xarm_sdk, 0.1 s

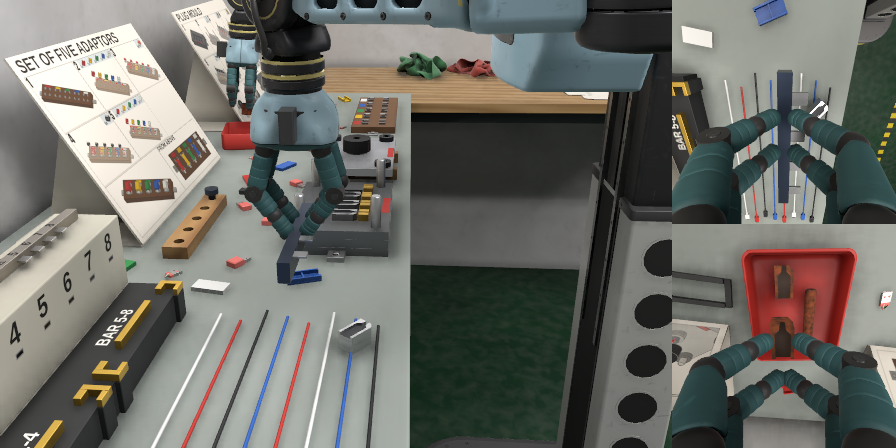R 599 -417 88, 9 2 -100, -14 99 1, 14, tips 19 -16 130, 19 14 130, -19 6 127, -19 -6 127. L 355 348 136, 0 0 -100, -100 1 0, 5, tips 19 11 130, 19 -10 130, -19 -10 130, -19 11 130. Base. Camera 250 968 392, 10 -92 -39, -99 -10 -2
right.set_servo_cartesian([599.3, -417.3, 87.7, 179.5, 5.6, -172.1])
right.set_gripper_position(108)
right.move_thumb(18.5, -16.1, 130.2)
right.move_index(18.6, 14.3, 130.4)
right.move_middle(-18.6, 5.6, 127.5)
right.move_ring(-18.6, -5.8, 127.4)
left.set_servo_cartesian([355.2, 347.8, 135.7, -179.9, 0.0, -90.4])
left.set_gripper_position(38)
left.move_thumb(18.7, 10.8, 130.3)
left.move_index(18.6, -10.4, 130.1)
left.move_middle(-18.6, -10.4, 130.1)
left.move_ring(-18.6, 10.7, 130.2)
base.move(0.0, 0.0, 0.0)

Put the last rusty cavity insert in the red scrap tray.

right.set_servo_cartesian([599.7, -417.1, 51.0, 179.9, 5.7, -172.1])
right.set_gripper_position(3)
right.move_thumb(18.5, -5.1, 126.2)
right.move_index(17.6, -4.7, 121.4)
right.move_middle(-18.6, -3.5, 122.6)
right.move_ring(-18.6, 3.2, 122.4)
left.set_servo_cartesian([355.0, 347.8, 136.6, -179.9, 0.0, -90.4])
left.set_gripper_position(0)
left.move_thumb(19.0, -12.1, 118.3)
left.move_index(17.6, 26.6, 103.1)
left.move_middle(-17.6, 27.6, 100.1)
left.move_ring(-17.6, -27.3, 100.2)
